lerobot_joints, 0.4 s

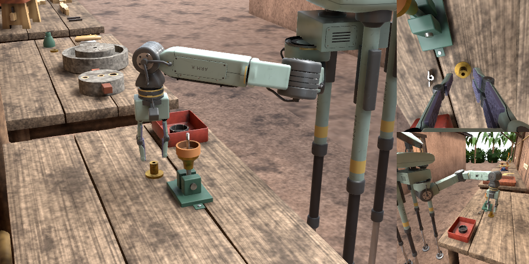R joints -72 104 83 93 75 96 -111, 712 208 70, 0 0 -100, 100 -5 0, 42. Torso joints 558. Base. Camera 845 1553 666, -17 -91 -38, -98 19 -2
{"j1.pos": -71.5, "j2.pos": 104.5, "j3.pos": 83.2, "j4.pos": 93.3, "j5.pos": 75.2, "j6.pos": 95.6, "j7.pos": -110.7, "grip.pos": 35, "t1.pos": 557.9, "forward.pos": 0.0, "left.pos": 0.0, "turn_left.pos": 0.0}

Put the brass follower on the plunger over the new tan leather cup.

{"j1.pos": -71.9, "j2.pos": 102.3, "j3.pos": 85.6, "j4.pos": 95.0, "j5.pos": 77.5, "j6.pos": 93.0, "j7.pos": -111.3, "grip.pos": 35, "t1.pos": 558.0, "forward.pos": 0.1, "left.pos": 0.0, "turn_left.pos": 0.0}
